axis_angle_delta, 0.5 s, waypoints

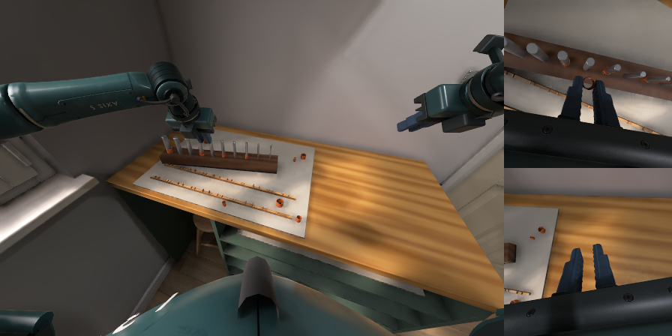R 473 -349 232, 64 0 -76, 0 -100 0, 15. L 557 161 136, 47 -6 -88, -10 -99 1, 15. Base. Head 1 42. Camera 113 2 418, 74 2 -67, 3 -100 0

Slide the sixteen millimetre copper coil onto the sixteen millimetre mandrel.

right position: 0.0 0.0 0.0
left position: 2.8 -0.2 -0.1; rotation: 0.09 0.21 0.97 0.4; gripper: 0.0
base: 0.0 0.0 0.0
